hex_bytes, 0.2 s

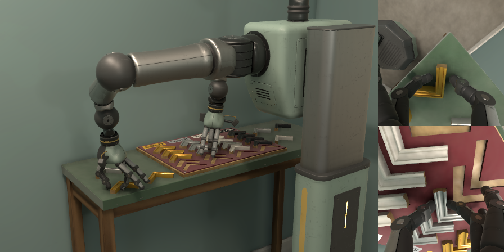R 80 602 1784, -12 99 -2, -20 -4 -98, 16, tips 0 -17 144, 23 78 145, 0 16 146, -23 78 145. L -248 614 1444, 5 100 5, -96 4 27, 30, tips 0 25 145, 23 -102 129, 0 -23 147, -23 -102 129. Base. Camera 636, 0 28 96, 100 1 0

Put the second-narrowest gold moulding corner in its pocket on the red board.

800800800800800800FE280078E8408008008008008A4874800800800800800800800800800CC98007DF7FF800800800800835800800800800800800800
